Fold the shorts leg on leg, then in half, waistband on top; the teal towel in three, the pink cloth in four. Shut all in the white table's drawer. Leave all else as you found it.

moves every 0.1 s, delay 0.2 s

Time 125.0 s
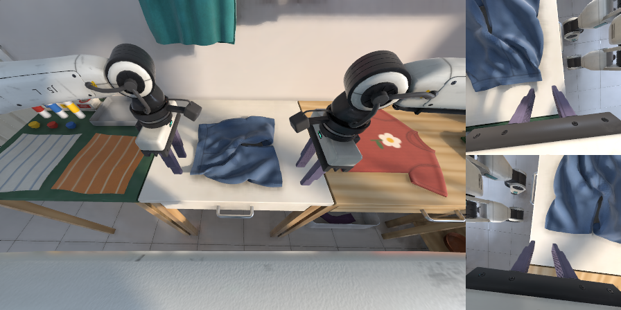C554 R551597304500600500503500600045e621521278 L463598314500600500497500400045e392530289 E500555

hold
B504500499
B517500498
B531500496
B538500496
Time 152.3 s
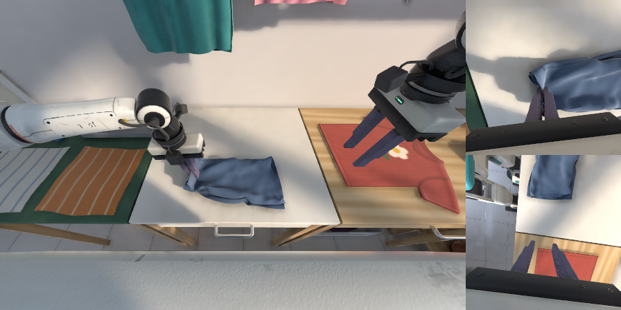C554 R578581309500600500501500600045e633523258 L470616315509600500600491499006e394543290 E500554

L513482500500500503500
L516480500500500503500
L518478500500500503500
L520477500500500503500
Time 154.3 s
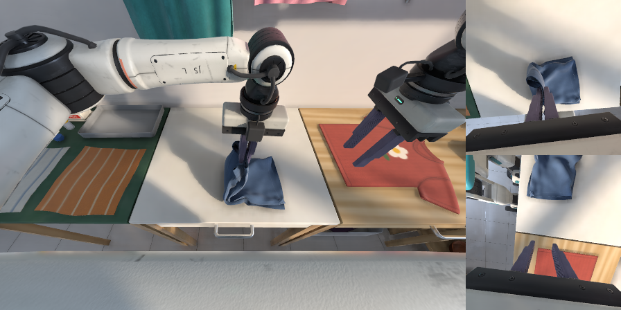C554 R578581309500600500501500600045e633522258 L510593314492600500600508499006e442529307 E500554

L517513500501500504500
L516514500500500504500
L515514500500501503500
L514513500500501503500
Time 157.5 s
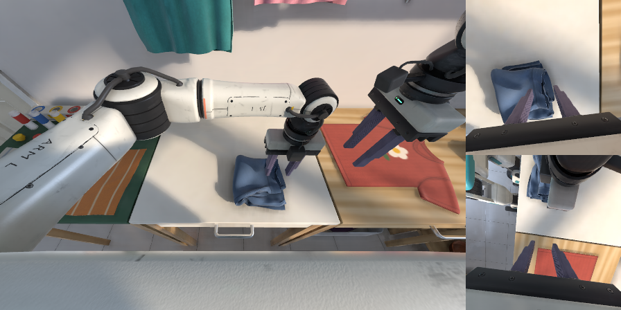C554 R578581309500600500501500600045e633522258 L538611313498600500600502499054e465539303 E500554

L498485501500500494500
L495484502500500493500
L493484502500500493500
L491483502500500493500
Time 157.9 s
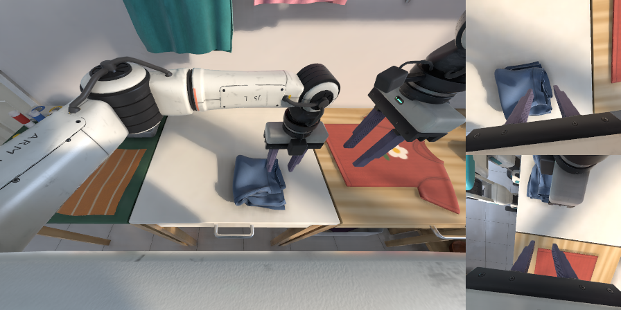C554 R578581309500600500501500600045e633522258 L538604314504600500600496499054e462536304 E500554

L489481503500500493500
L486480504499500493500
L484479505499500493500
L481477505500500493500
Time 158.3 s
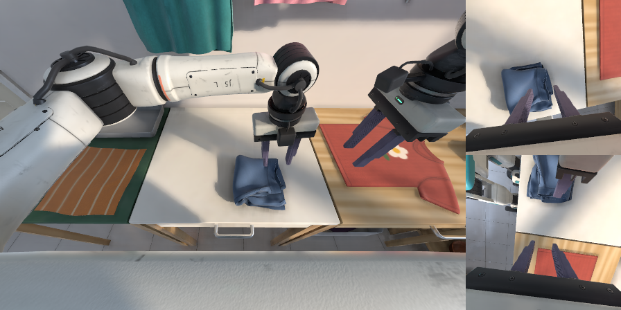C554 R578581309500600500501500600045e633522258 L534596315515599501599485499054e451534306 E500554

L480478504500500494500
L487487503
L496496501499500499500
hold
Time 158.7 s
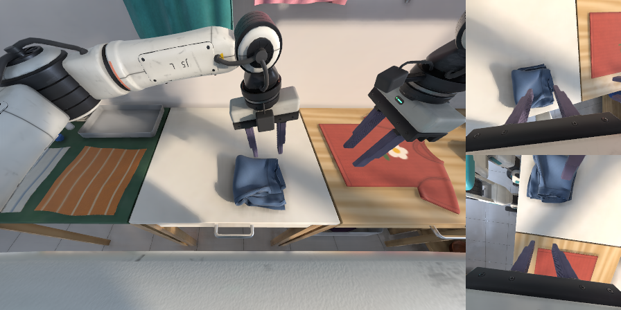C554 R578581309500600500501500600045e633522258 L526587317525597501597475499054e436532307 E500554

hold
R492496506502502505500 L484491504505502499500
R484492512503504510500 L467482509511504497497
R481490514504505512500 L460477511513504496500
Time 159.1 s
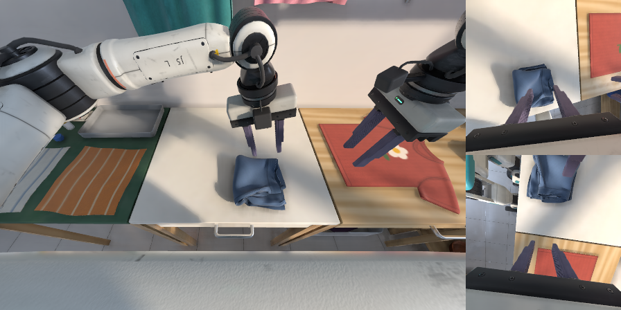C554 R578581309500600500501500600045e633522258 L525587317525597500597475499054e435532307 E500554

R480490515505505513500 L462477510512504496500
R482490515505504513500 L463478511511504496500
R482490515505504512500 L464479512511504497500
R481489516505505512500 L464479513512504497500
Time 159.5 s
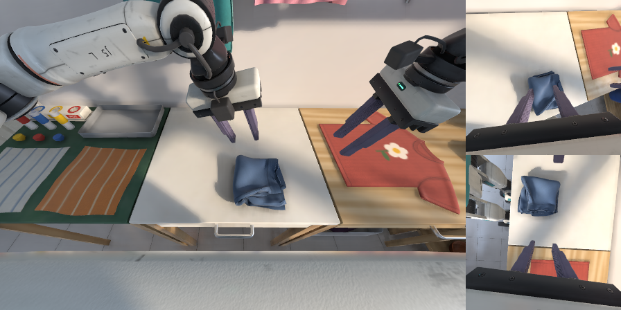C554 R570577316481598508509494599045e633523257 L508576322532593517594470487051e416529302 E500554

R481489516504505513500 L465478513512504496497
R482489516504504513500 L465478513512504496500
R482489516505504512500 L466479513512504497500
R481489516505504512500 L467479513512504497500
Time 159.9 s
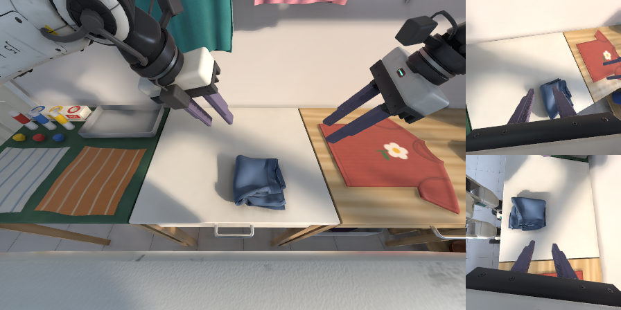C554 R562572323464592516517490598045e634524256 L492567327539586532591467476048e397529293 E500554

R481489516505505513500 L468479514512504496500
R482489517505505513500 L469479514512504496500
R482488517505504512500 L470479514512504496497
R482488518505504512500 L470479515512504496500
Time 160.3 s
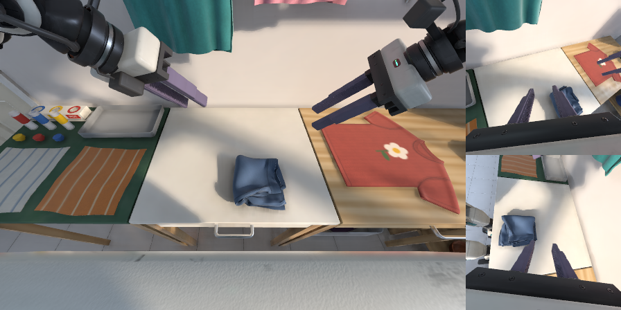C554 R554568329451584524525487596045e634525255 L479558333545578543588468465048e382531279 E500554

R481488518505505513500 L470480516512503496500
R481488518505505513500 L471480516512503496500
R482487518505504512497e498499504 L473479515512504496500
R482487518504504512500 L473480516513504496500
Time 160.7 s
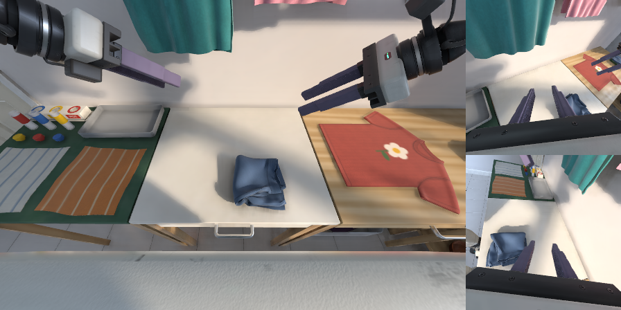C554 R545562338437569535535486593045e634527256 L465548340553564555583470453045e372533265 E500555

R482487518505505513500 L473480517513504495497
R482487519505505513500 L473480517512504495500
R483487519505504512500 L474479518512504496500
R483487520505504512500 L474480519513504496500
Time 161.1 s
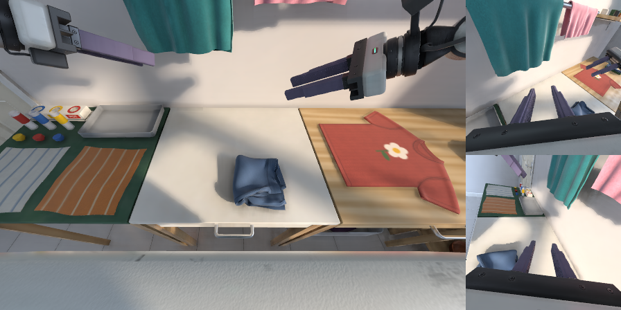C554 R537556346428554543544487589042e633527258 L453539347561549562578475443042e367535253 E500555

R483487520505505513500 L475481519513504496500
R482487520504505513500 L475481519513504496500
R483486520504505512497 L476480520513504496497
R482486520505504512500 L477481520512504496500e501503505
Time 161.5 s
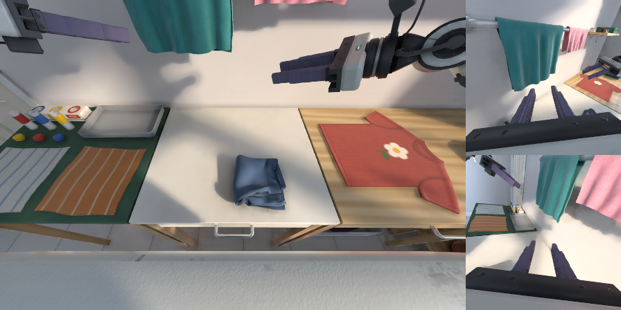C554 R530550354423537552552490585042e632529262 L441530355568533566573481434042e366535248 E500555

R483487520505504513500 L478482520512503496500e503503510
R484487521505505513500 L478481521513503496500e504506513
R483486521505505512500 L479482521513504496500
R483486521505505512500 L479482522513504496500
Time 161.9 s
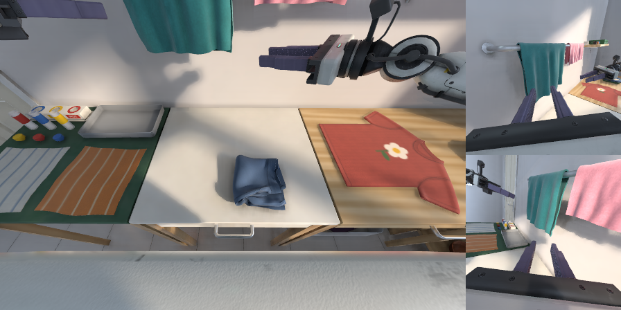C554 R522544363421518558559495581039e628532269 L431522364573516566568490427039e367537250 E500555

R484488520504504512500 L481484520512503497500
R491492513503503507500 L489490512507502498500
L497496504
L500498500501499500500
